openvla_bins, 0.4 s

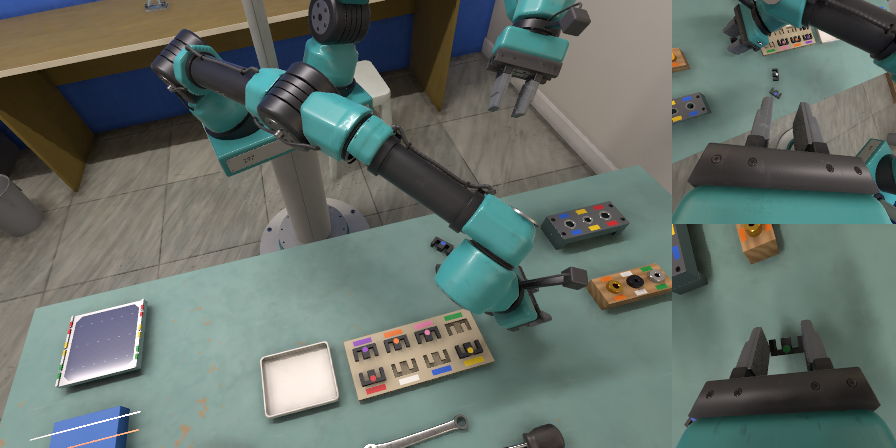R 335 139 616, 75 33 57, 8 81 -58, 41. L 274 -189 571, -28 94 18, -95 -30 9, 28. Camera 663, -9 -59 -80

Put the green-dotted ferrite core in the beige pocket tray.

106 128 121 144 181 142 85 128 128 128 128 128 128 76
